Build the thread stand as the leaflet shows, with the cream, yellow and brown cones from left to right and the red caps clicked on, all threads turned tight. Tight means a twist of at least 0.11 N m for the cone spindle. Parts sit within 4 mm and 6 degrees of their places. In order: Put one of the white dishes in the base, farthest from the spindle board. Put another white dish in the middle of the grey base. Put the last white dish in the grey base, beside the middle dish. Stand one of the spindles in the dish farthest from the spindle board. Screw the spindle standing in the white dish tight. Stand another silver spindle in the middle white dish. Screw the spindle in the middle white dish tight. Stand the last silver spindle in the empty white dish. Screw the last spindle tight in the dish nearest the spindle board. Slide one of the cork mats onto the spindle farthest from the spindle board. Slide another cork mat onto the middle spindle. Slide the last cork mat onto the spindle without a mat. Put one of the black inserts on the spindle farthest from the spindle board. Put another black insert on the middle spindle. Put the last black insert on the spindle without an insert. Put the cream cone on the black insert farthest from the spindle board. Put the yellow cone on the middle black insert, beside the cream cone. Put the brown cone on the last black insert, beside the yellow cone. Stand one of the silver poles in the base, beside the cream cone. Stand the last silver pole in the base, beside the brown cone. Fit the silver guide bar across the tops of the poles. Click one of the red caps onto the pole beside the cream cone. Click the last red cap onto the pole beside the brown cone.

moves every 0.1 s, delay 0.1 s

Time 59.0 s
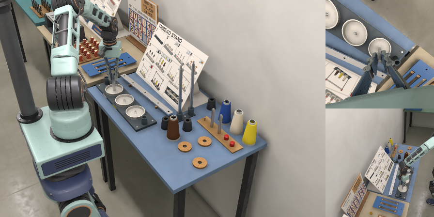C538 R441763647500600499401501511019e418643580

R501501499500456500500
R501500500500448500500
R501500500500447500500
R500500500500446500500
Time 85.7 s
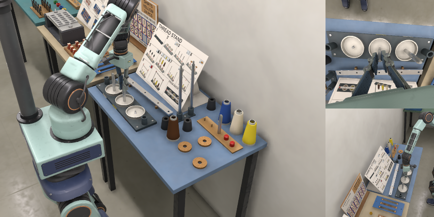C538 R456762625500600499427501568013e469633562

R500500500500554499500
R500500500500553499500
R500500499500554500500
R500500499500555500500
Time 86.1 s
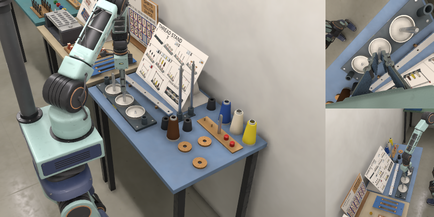C538 R456762625500600500499500600013e460629564

R500500499499555500500
R500500499499554499500
R500500499499554499500
R500500499499554500500
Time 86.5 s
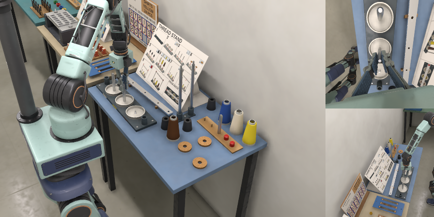C538 R456762625500600500565500576013e452627566

R500500499500554500500
R500500499500553500500
R500500499499554500500
R500500499499555500500
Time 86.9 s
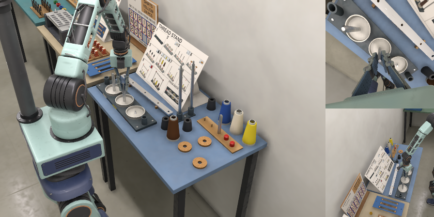C538 R456762625500600500600500495013e445627568

R499500499499554500500
R499500499500554499500e475502505
R499500499500553499500
R499500499499555500500
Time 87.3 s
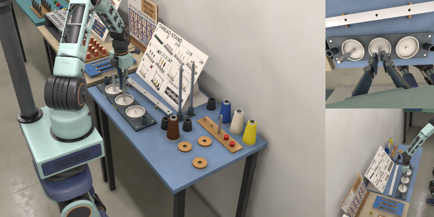C538 R456762625500600500564500424013e436627570

R499500499499554500500
R499500499500554500500
R499500499500554500500
R499500499499554500500
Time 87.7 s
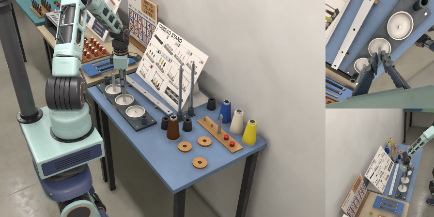C538 R456762625500600500498500400013e427629572

R499500500499553500500
R499500500499554500500
R499500500499553499500e476510505
R499500500500554499500
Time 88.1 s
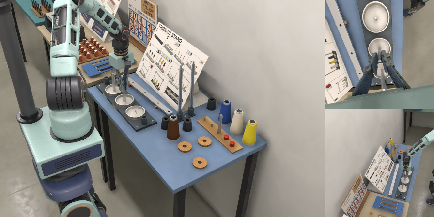C538 R456762625500600499426499433013e419632573

R499500500500555500500
R500500500500551500500
R500500500500531499500
hold
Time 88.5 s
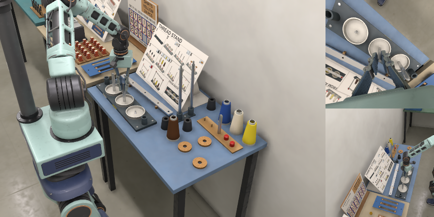C538 R456762624500600499401500516013e411636575

hold
R500500500500500500500
R500500500500500500510
R500500500500498500500
